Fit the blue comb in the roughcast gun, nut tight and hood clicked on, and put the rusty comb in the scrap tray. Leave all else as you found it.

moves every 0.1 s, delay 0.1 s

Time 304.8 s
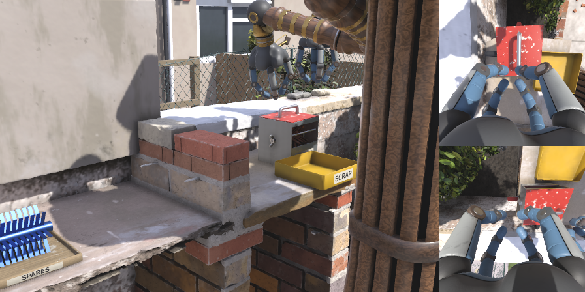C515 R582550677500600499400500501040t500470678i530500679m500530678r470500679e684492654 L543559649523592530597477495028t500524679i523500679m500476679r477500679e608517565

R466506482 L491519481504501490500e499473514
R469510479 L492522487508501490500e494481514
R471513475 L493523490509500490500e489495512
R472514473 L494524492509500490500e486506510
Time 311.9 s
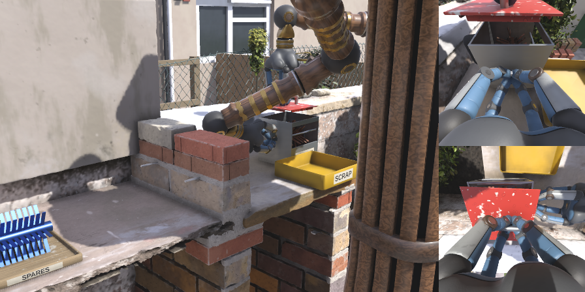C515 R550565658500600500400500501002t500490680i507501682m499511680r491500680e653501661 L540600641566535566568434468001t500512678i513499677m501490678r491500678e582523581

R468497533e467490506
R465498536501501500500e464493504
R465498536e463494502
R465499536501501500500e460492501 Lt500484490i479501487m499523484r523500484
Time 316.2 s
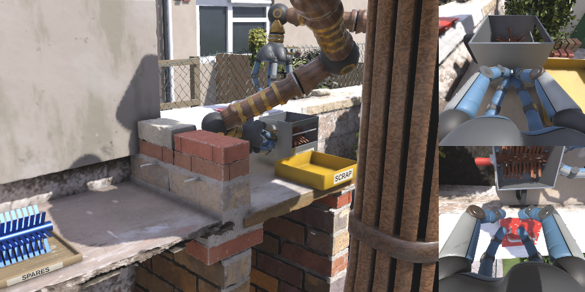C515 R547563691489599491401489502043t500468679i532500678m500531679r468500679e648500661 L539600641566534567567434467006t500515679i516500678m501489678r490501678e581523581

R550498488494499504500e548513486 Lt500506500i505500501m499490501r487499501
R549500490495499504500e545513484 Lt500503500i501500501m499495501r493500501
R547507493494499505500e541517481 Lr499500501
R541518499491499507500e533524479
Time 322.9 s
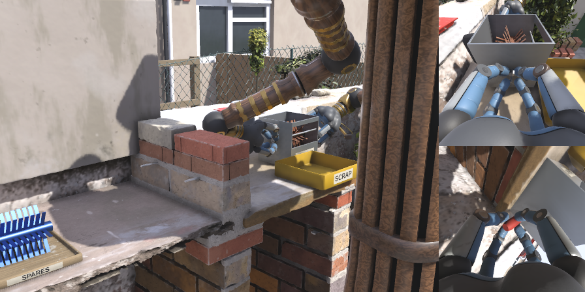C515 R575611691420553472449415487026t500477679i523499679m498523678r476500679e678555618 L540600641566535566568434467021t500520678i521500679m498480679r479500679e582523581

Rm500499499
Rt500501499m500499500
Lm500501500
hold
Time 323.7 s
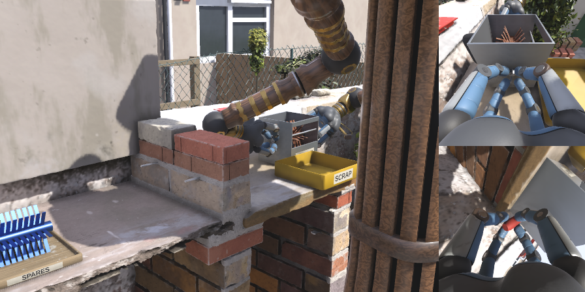C515 R574611690420553472449415487026t500477679i523499678m498522678r476500679e678555618 L540600641566535566568434468021t500521678i521500679m499480679r479500679e582523581

Rt500501500i500501501m502499501r502500500 Lt500499501i498500500r503500500
Rt500499500i497501501m502496500r505500500 L500498499t500496501i495500500m501500500r505500500
R499498499m501495500 L501496500t500495500r506500500
R495492503496500496500i500501500m500497500r500500499 Lt500494500i495500500r506500500
R490483508491500491500t500505498i496501497m500497498r504500497 Lt500500499i495500500r506500500
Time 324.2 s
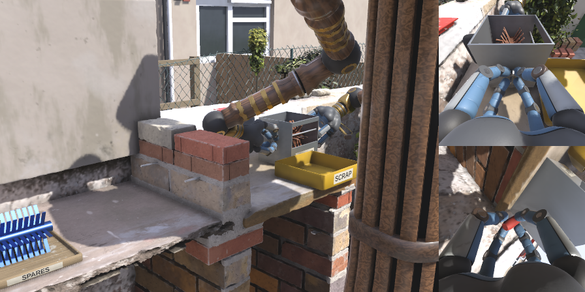C515 R574611691420553471448416487026t500475679i522499680m500520679r478500680e677554621 L540600641566535566568434467017t500516679i517500679m500480679r484500679e583523581

R488470510489500489500 Lt500501500i497500500r506500500
R491458508489500489500t500505498i496500498m500500499r503498499e495467535 Li500500499r507500499
R500453500490500489500i498500500r503497499e503469528 Lt500499500i497500499m500501500r503500499
R510455489489500489500t500505498e510475517 Lt500496498i493500497m500505498r504500497
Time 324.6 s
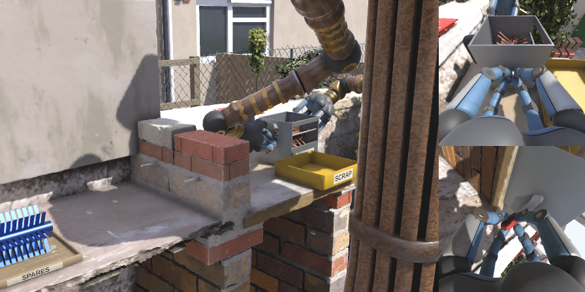C515 R570597694430560462434425501025t500475679i521499678m500519678r478501679e676541634 L540600641566535566568434467018t500517679i516500680m500479679r490500680e583523581

R519463479489500489500e515482508 Lr501500498
R526473472489500489500e518488500 Lt500496498i493500497
R530488469488499489500r505497498e518493495 Li494500497r501501499
R532502467489499490500e516498492
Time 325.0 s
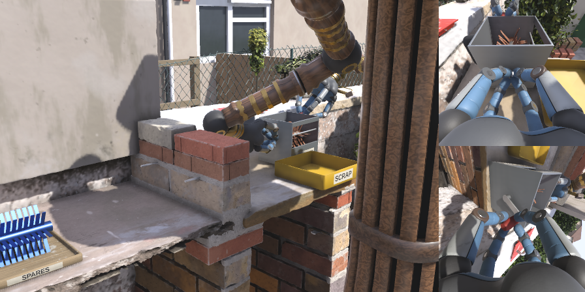C515 R578584686439565454424437511025t500475679i521499678m500519678r477501679e683536635 L540599641566535566568434467013t500516679i514500679m500483678r491500678e583523581

R529516470492499494500e515508484
R525528474e512515479 Lr504500498
R518538481e504517482
R509543490e494514490
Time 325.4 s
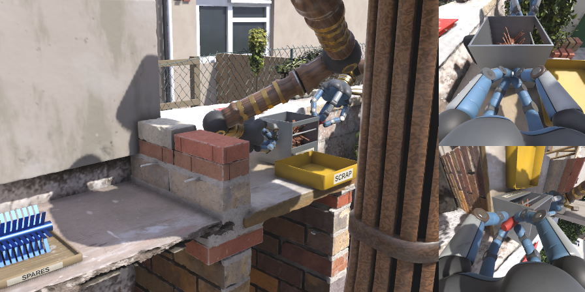C515 R592593673446564446418445518024t500476679i520499678m500520678r476501680e691542625 L540599641566535567568434467012t500516679i514499679m500484677r491500678e583523581

R497545501e483510502
R488542510i499501499m499497499e473506513
R479534519i498502498e464500522
R472525526i496502498r505499497e458494528
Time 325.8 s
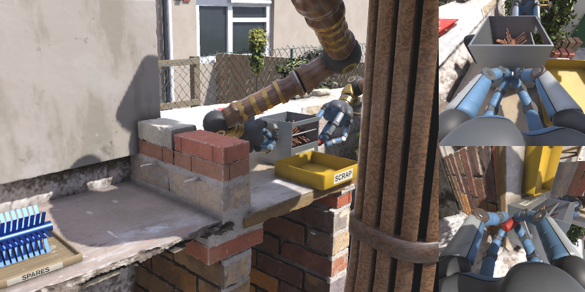C515 R591610674446563445418445518025t500477679i521498679m500522679r478499679e685545626 L540599641566535567568434467012t500516679i514500679m501484677r491500678e583523581

R468511531i496502498r504500498e455488531
R466497532i496503498m501495498e455482531 L499499498
R469481529m502495498r502500500
R474469524t500501500
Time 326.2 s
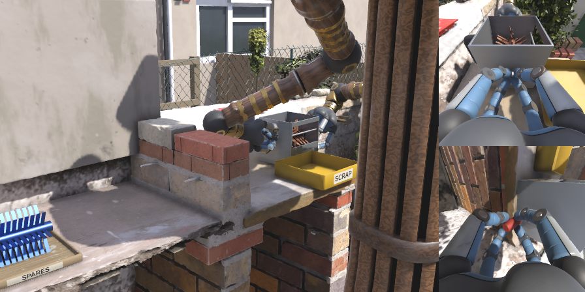C515 R576614688446563444418446517024t500478678i523497679m499521679r480499678e662538642 L540599641566535567568434468012t500516679i514500679m501484677r491500678e583523581

R483460516t500502499r502500499
R491454507i495502498m501498499e505483510
R502453496i495501498e520487503
R512456487m500501500r503498498e529493496
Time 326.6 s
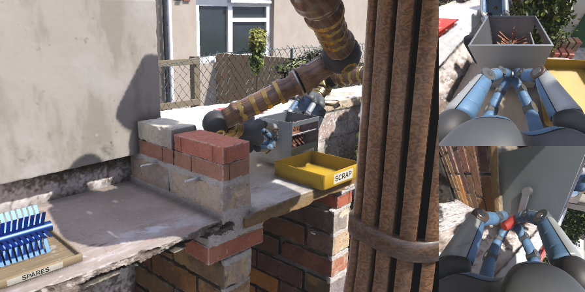C515 R570597694446565445418446517024t500475680i521501678m501519678r478501679e665531645 L540599641566535567568434467012t500516679i514500679m501484677r491500678e583523581

R521464478500500500500i498499499r504497498e535500488
R527474471e537506481
R531488467t500505498i500499500m499498499r504496498e535511476 Li495501498
R533502466e531515472
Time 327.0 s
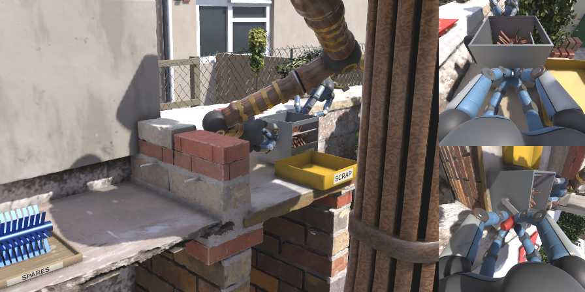C515 R580583685446566447417446517025t500475679i519499677m501520678r477502679e683533637 L540599641566535567568434467012t500515679i514499679m501484677r491499678e583523581

R530517469e523517472
R525529474e515518475
R516538482i499502500m500497499r505498498e504517482
R507543491e494514491
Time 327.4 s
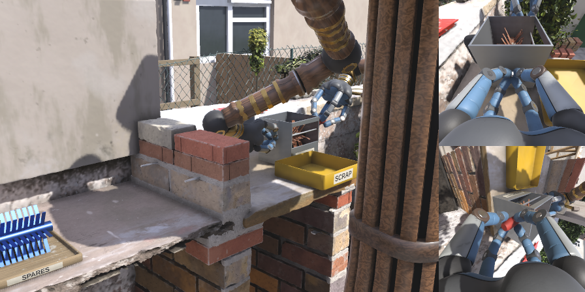C515 R592593673446565446418445517024t500476679i520499678m500520678r477500679e691542625 L540599641566535567568434467012t500515679i514500680m501484677r491499678e582523581

R497544501e483510502
R488542511i497501498e473506512
R479534519e464500522
R473524526e459493528
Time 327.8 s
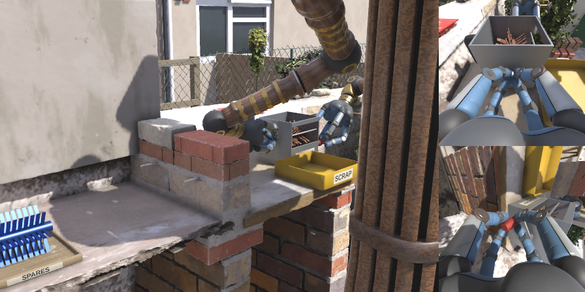C515 R591610674446564445418445517024t500477679i521500678m501521679r478499679e684545626 L540599641566535567568434468012t500515679i514500680m501484677r491500678e582523581

R469510530i497501499r503500498e456487531 L500500498
R467496531t500502499i496503499m501494498r502501499e456482531
R470480528i495504498m502494497r500502500e466480526
R476468522t500501499e479480520
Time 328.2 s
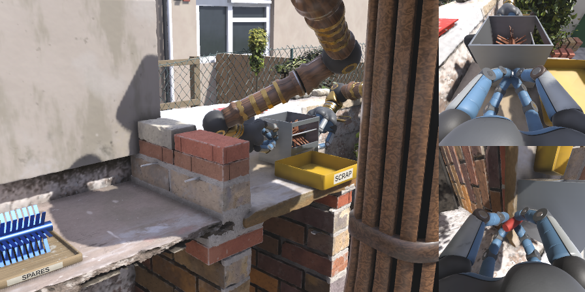C515 R578616687446564444418446517024t500478679i524498679m500521679r480499678e666540639 L540599641566535567568434467012t500515679i514500680m501484677r491500678e583523581

R485468513e490484513
R493474506t500504498i495501498m500497499r501498500e498489507
R497484502
Ri498499499m499500500r503497498
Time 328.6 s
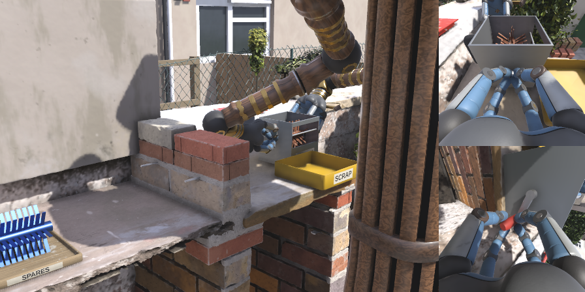C515 R571603694447565446417446517024t500475680i519501677m502518677r477502679e662533645 L540600641566535567568434467012t500516679i514500680m501484677r492500678e583523581

hold
Ri500498500r504497498
R500498498
R501491499500501500500
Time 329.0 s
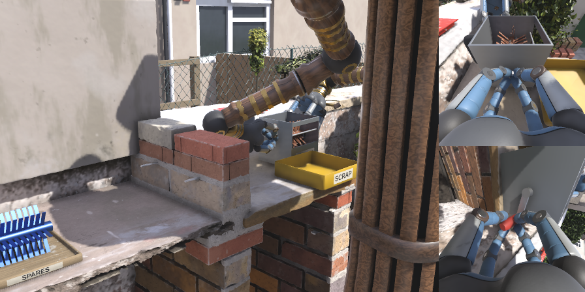C515 R571602694446565446418446517024t500475680i519501677m501518677r477501679e661533645 L540599641566535567568434467012t500516679i514500680m501484677r492500678e583523581

R502481499 L500499499500501500500
R505470495
R509462490e521492499
R516465482e528495493
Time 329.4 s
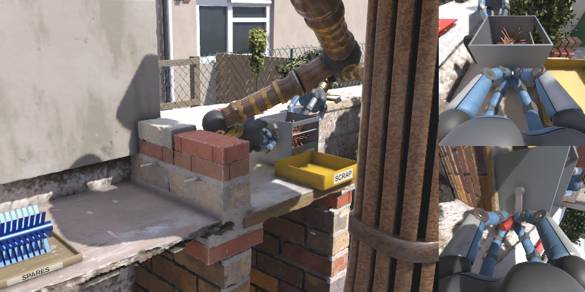C515 R572593693446565446418446518023t500475679i519499677m501518677r476502680e669531644 L540599641566535566568434467012t500516679i514500680m501484677r492500678e583523581

R523473475i499501500r506497498e532502486
R528485470e533508479
R530497468e530512476
R528509470e524515474 L500500499
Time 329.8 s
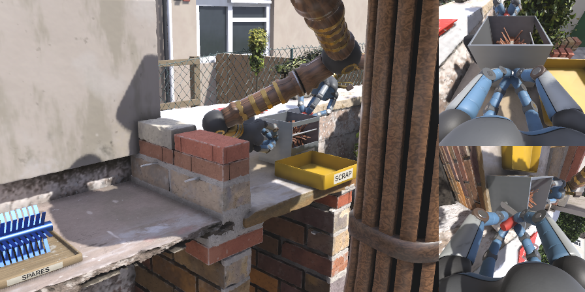C515 R581583684446565447418446518024t500476679i520499678m501519678r477501680e682533637 L540599641566535566568434467012t500515679i514500680m501484677r492500678e583523581

R525521472e518517475
R520531478e509516480
R513537485t500504498i497501498e501515485
R504540495e491512495
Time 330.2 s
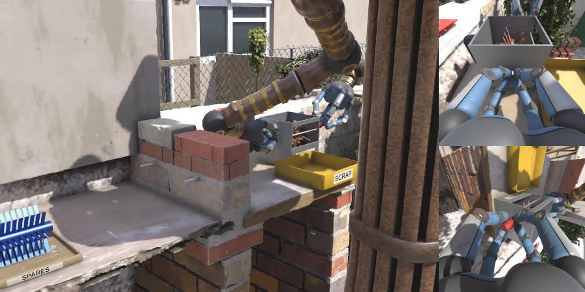C515 R593594672445564446418445518024t500476679i521499678m501520678r477500680e692542624 L540599641566535566568434467012t500515679i514500680m501484677r492500678e582523581

R496541503e482509504
R487537511e474504513
R480531518e467499521
R475521524e462494527
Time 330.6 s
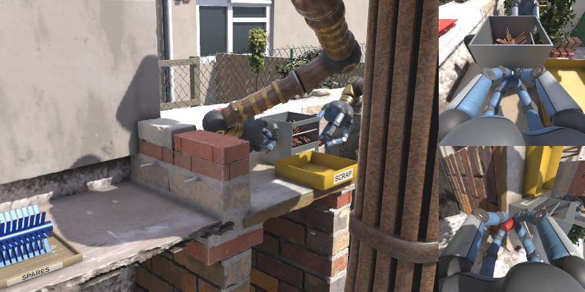C515 R591610674445563445418445518024t500477679i520499678m501521678r478500680e685545626 L540599641566535566568434467012t500515679i514500680m501484677r492500678e582523581

R471511528i497502499r504500498e459489530
R469498529t500502499i497503499r503500498e460484529 L499500498
R470486528m501495498e464481527
R475474524r501500499e474480523
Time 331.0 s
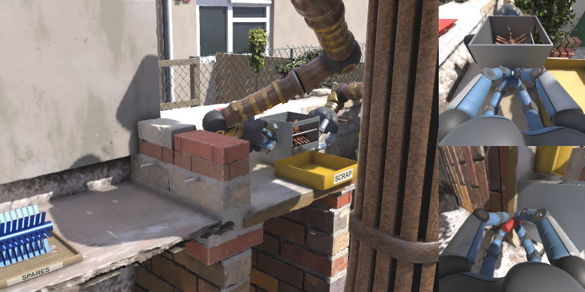C515 R579616686446563445418446518025t500478678i522497679m500522679r480500678e668541638 L540600641566535566568434467012t500515679i514500680m501484677r492500678e582523581

R481465518e485481517 L500499498
R489459510e498484511
R496456502e510487506
R506457493i494501497e521492499
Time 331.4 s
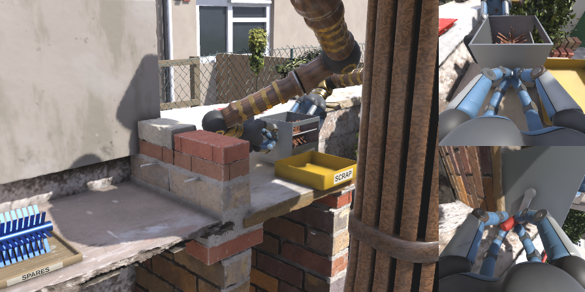C515 R571602694446564446418446518024t500475679i522500678m502519678r478501679e662533645 L540600640566535566568434467012t500515678i514500680m501484677r492500678e582523581

R514461485m500499500r503498499e528496493
R522471477500500500500e532502487
R526482472i498500499m499500500r504497498e533507481 L499499498
R523492474e524509483
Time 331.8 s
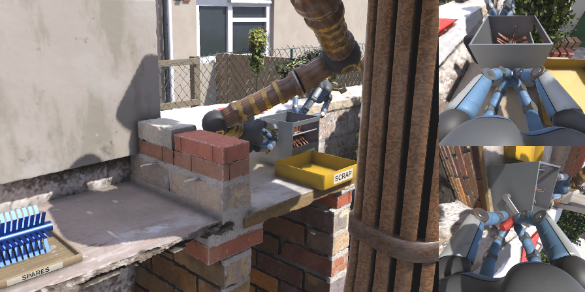C515 R578585688446566447418446517023t500476679i518500676m502519678r476502680e680533639 L540599640566535566568434467012t500515678i514500680m501484677r492500678e582523581

R517499480e515507487 L498500497
R510502490i499501500m498497499r506497498 L497500496
R505502498 L496499496
R504501502 L497499497
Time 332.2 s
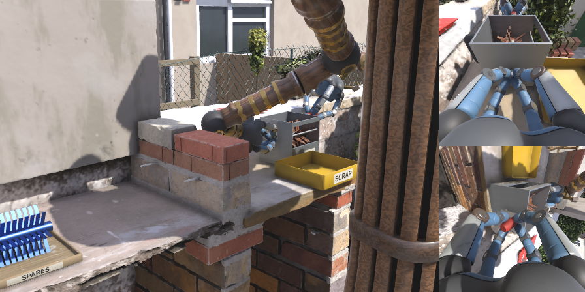C515 R584584681446565447418446518025t500477679i519500677m502521679r477501680e685535635 L539600639566535566568434467012t500515678i513499679m501484677r492500677e582524581

R505500503 L498499497
R505500503
R504500502 L499499498t500498499i495503497
R502500501
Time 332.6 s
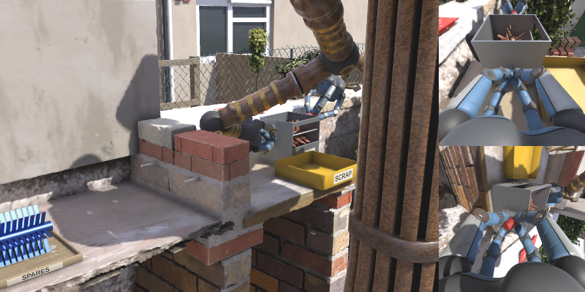C515 R586584683446565446418446518025t500477678i521501678m500522679r477500680e685534635 L538599639566535566568434467012t500515678i513499679m501484677r492500677e581524581

Rt500501500i496499498m500494498r504501498
hold
Ri496499498m501494497r503502498
R500500498500500500500i497500499m501496498r502501499
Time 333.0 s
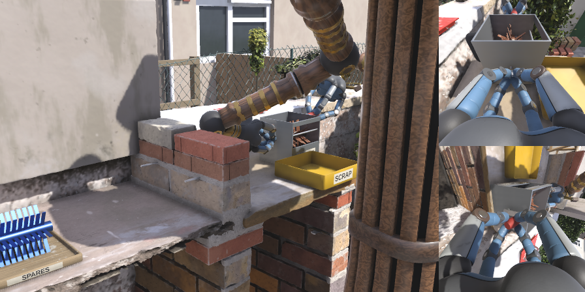C515 R586584683446565446418446518024t500478679i521500678m500522680r478500679e684534635 L538599638566535566568434467012t500515678i512499679m501484677r492500677e581524581

R501501497t500501500i499500500m500499500r501500500 L498493497498500502500
R502501496500501500500t500499500i500501500m500501500r499499500 L496486496494500505500
R502501496i501500500m500501500r498499500 L495479494491500509500
Rt500500499i499500500m500499500r500499500 L493473492489500512500
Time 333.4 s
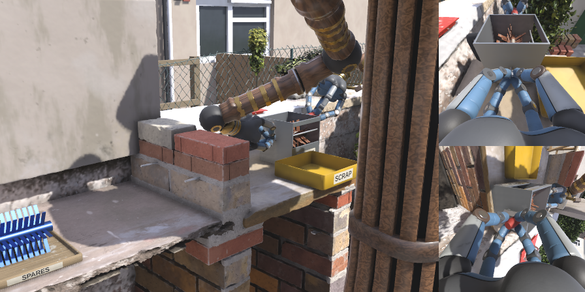C515 R587584683446564446418446518026t500478679i522500679m500523680r478500679e685534635 L537597638565541564570435470012t500515678i512499679m501484677r492500677e584522580

R498499496504500496500t500500499i500500499m500499499r499500500 L493473493488501512500
R496498496509500491500t500498500i501500499m500501499r498500500 L494477494489502512500e517490494
R496498495512500489500t500493501i506500499m500507499r493500500 L494484495494506513500i497503498e512498493
R496497495512500488500t500498501i503501500m500504499r497500500 L495490496498510513500
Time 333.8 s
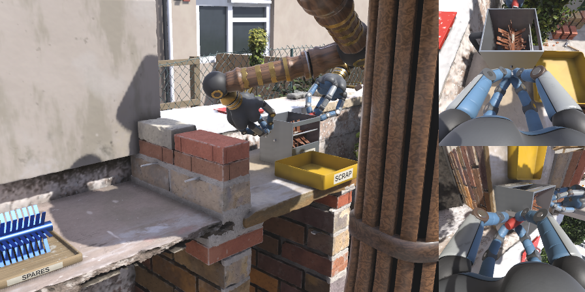C515 R587585682450571451415450515028t500477678i524500679m500524680r477500679e687533635 L534587635556562554581445479012t500515678i512499679m501484677r492500677e593517577

R496497496511500488500t500495500i507501500m500508499r494500500e505484509 L496495498500512512500e502507495
R496497496511500488500t500498500i503500501m500502500r497500500e503483510 L497498499501513512500e502499499
R496497495511500489500t500496500i504500500m500503500r496500500e501485509 L498499499501513512500e503494500
R496497495511500489500t500497500r497500500e499485509 L498499499500513513500e504493500
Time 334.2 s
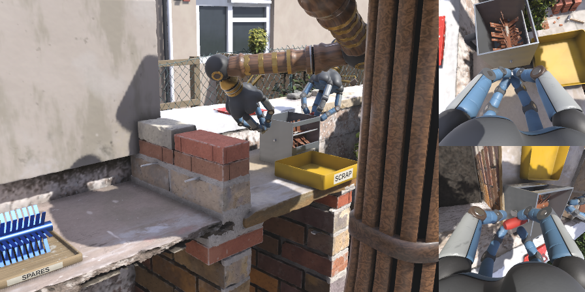C515 R586585681464587465407465508041t500471679i530500679m500531679r471500679e690527637 L532585634551574544585461465012t500515678i513499679m501484677r492500677e595518575

R496498495511500488500i502500500 L498499499500513513500e505493500
R496498495511500488500 L497499498501512512500e506494499
R496498495511500489500 L497499498501512512500e507492499
R496498495511500489500 L498499498500513513500e508493497
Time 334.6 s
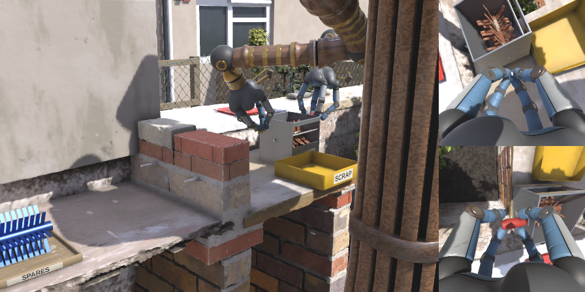C515 R585584680481596481402481503044t500468679i532500679m500532679r468500679e689520642 L531585633544583535583478448012t500515678i513499679m501484677r492500677e598516575

R496498495511500488500 L498499499500513513500
R496499495511500489500 L497499499500512513500e508511488
R497498496507500493500 L498499498500512513500
L498499498501512513500
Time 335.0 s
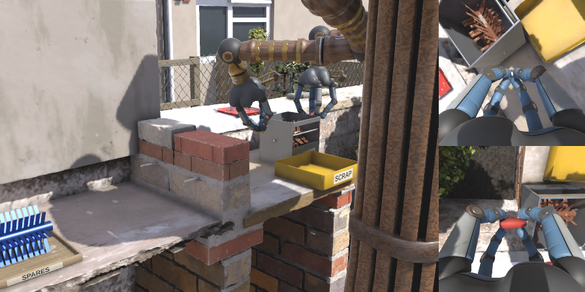C515 R584584679499600499400499501045t500468679i532500679m500532679r468500679e683513648 L529585633531591526572496431012t500515678i513499679m501484677r492500677e603518570

L498499498501513512500
L498500498500513512500
L498500498500512513500
L498500498501512513500
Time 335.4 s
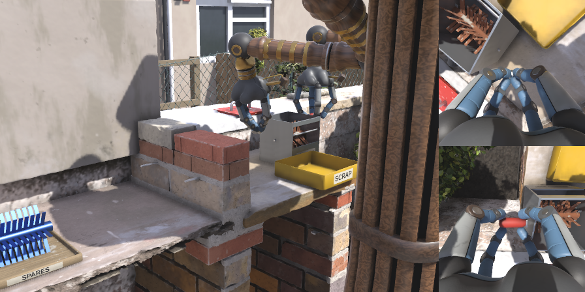C515 R584584679500600500400500501045t500468679i532500679m500532679r468500679e683513648 L528585632519596522558507419012t500515678i513499679m501484677r492500677e604524564

L498500498501512512500
L498500498501512511500e502515485
L498499498500508507500
L500499499500503503500
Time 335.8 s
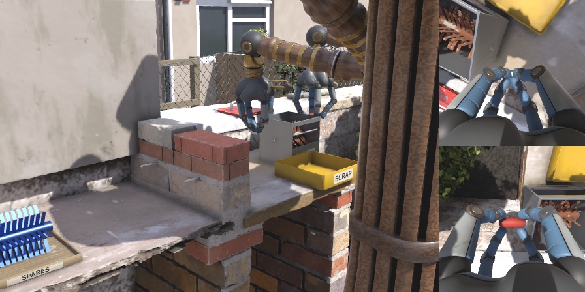C515 R584584679500600500400500501045t500468679i532500679m500532679r468500679e683513648 L527586632504598521538518409012t500515678i513500679m501484677r492500677e606533555

hold
hold
L499499498
hold
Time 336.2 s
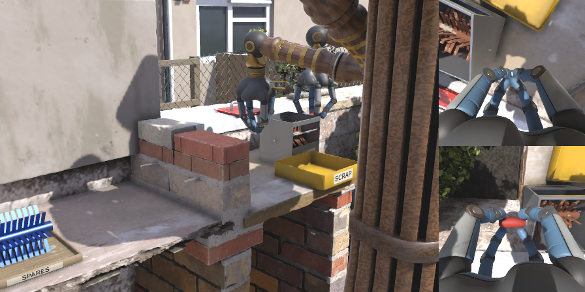C515 R584584679500600500400500501045t500468679i532500679m500532679r468500679e683513648 L527586632503598520537518409012t500515678i513500679m501484677r492500677e606533555

L499499498501504504500
L498500498501509510500
L498500497500512512500
L498500497500513512500
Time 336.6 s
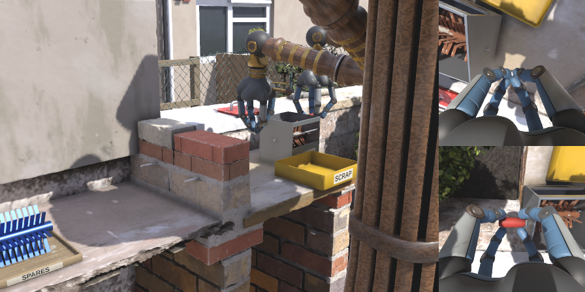C515 R584584679500600500400500501045t500468679i532500679m500532679r468500679e683513648 L526586632495598521526522406012t500515678i513500679m501484677r492500677e606539549

L498501498501513513500
L498503498501512513500
L499507498501511511500e496518479
L499512498500509509500
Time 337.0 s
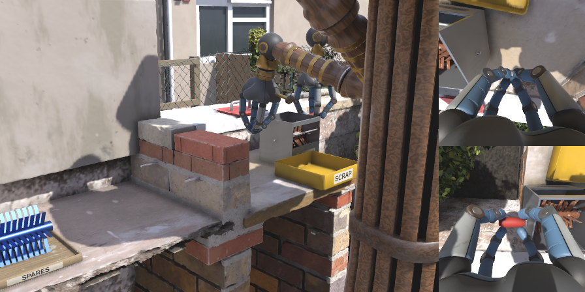C515 R584584679500600500400500501045t500468679i532500679m500532679r468500679e683513648 L525587631481595524503525403012t500515678i513500679m501484677r492500677e605548538

L499518498500506505500
L499523498
L499527498
L499530498
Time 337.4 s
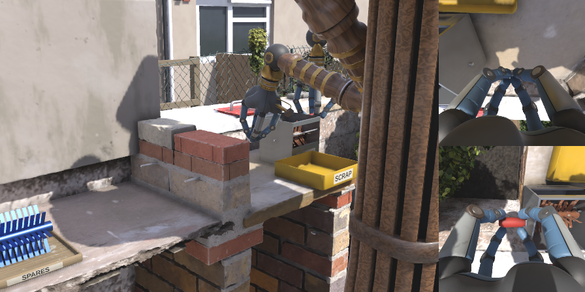C515 R584584679500600500400500501045t500468679i532500679m500532679r468500679e683513648 L524596631476594525494524403012t500515678i513500679m501484677r492500677e602554532

L500531499e495507492
L500530498e496506493
L501526498
L500521499
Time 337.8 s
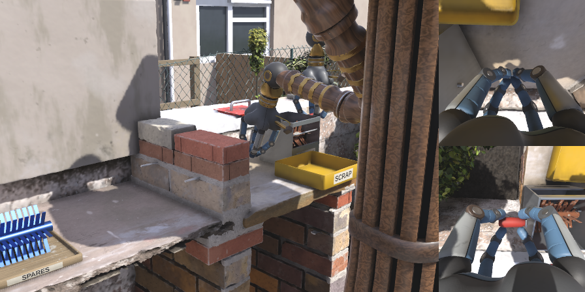C515 R584584679500600500400500501045t500468679i532500679m500532679r468500679e683513648 L524608631477594525494525403012t500515678i513500679m501484677r492500677e600557529

L499515499
L499510498
L500506498
L500503499
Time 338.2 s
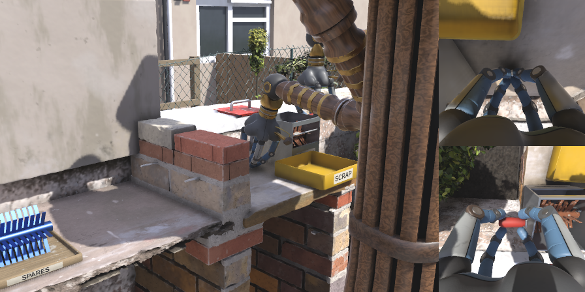C515 R584584679500600500400500501045t500468679i532500679m500532679r468500679e683513648 L524616631477594525494525403012t500515678i513500679m501484677r492500677e598559526

L500502499
L500502499500500500500i497502499
Lt500499500i499501500r501500500
Lt500501500i501500500m500499500r499500500
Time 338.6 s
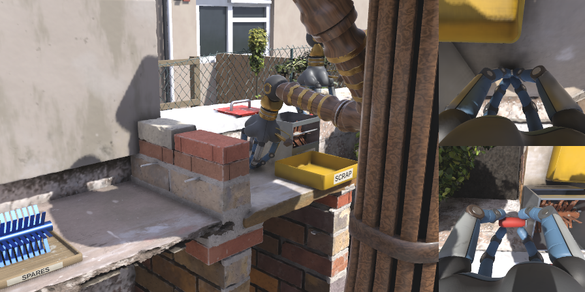C515 R584584679500600500400500501045t500468679i532500679m500532679r468500679e683513648 L524616631476594525494525403012t500515678i513500679m501484677r492499677e598559526

hold
Lt500502500i501500499m500498500r497500500
Lt500503500i502501499m500497500r496500501
L499501499t500505500i505501499m500495500r493501501
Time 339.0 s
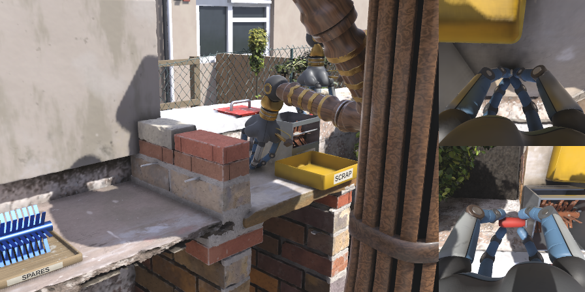C515 R584584679500600500400500501045t500468679i532500679m500532679r468500679e683513648 L524617631476594525494525403015t500517679i515499679m501482677r492499676e598560526

Lt500505500i510501500m499494501r484501503
Li507501500m499496501r482501503
Lt500503501m499499501r485500503
Lr496500501
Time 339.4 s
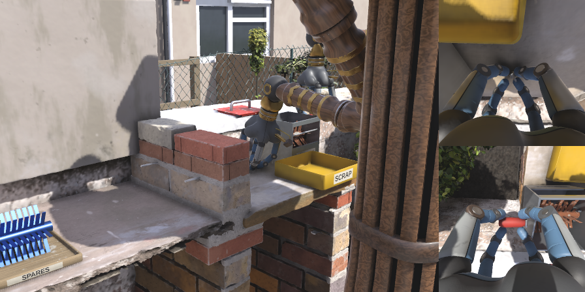C515 R584584679500600500400500501045t500468679i532500679m500532679r468500679e683513648 L524617631476594525494525403024t500520678i522500678m500477678r477500678e598560526

Lt500504502r502500501
Lr503500500
hold
Lt500504502
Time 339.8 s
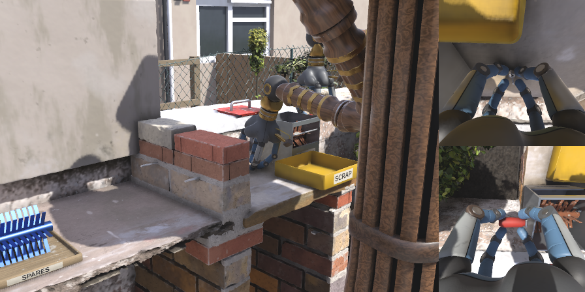C515 R584584679500600500400500501045t500468679i532500679m500532679r468500679e683513648 L524617631476594525494525403024t500521678i523500678m500477679r476500679e598560526

Lt500505502r501500500
R499499498 L500497498
Rt500501500i499500500m500499500r502500500 L502492496
R499499498t500505500i495500500m500496500r505500500 L503486495
Rm500496500r505500500 L504480495t500498499
Rt500502500i495500500m500495500r506500500 L506473498e509490506
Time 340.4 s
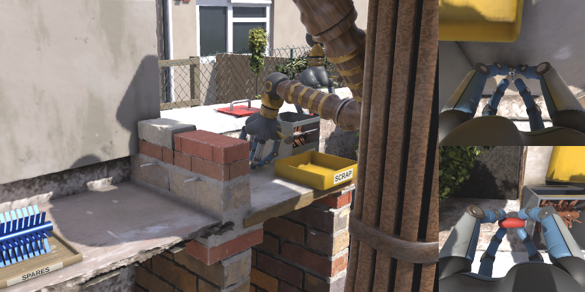C515 R584584679500600500400500501040t500470679i530500679m500530679r471500679e683513648 L525613630476594525494525403029t500526680i523500678m500477679r477500679e600559526

Rt500498500i495500500m500495500r501500500 L506467501t500500499i502500500m500498500r498500499e510487511
Ri499500500m500495500r500500499 L505460504t500506500i507500501m500492501r492500500e510485516
Rt500503499i497501499m501498499r505500498 L505455506t500510500i510500500m500489500r489500500e510483520
R500499500t500508497i492501496m501493496r511500496 L504452507e509480523
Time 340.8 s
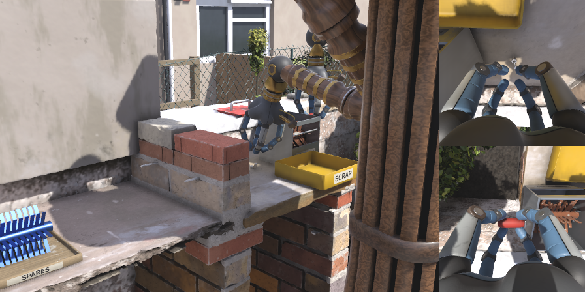C515 R584584679500600500400500501037t500469679i527499680m499526679r472500679e683513648 L528597631477594526494525403035t500528679i527500679m500473679r473500679e604552532

R501499501t500511495i486501493m501488493r515500493 L505452508i505500500e509479523
R503499502t500511495i485501492m501486493r515498493 L507454509e509478523
R505499503t500509496 L509457511e509477522
R505498503i489504495m504488494r512494494 L515466515497500498500e508472526
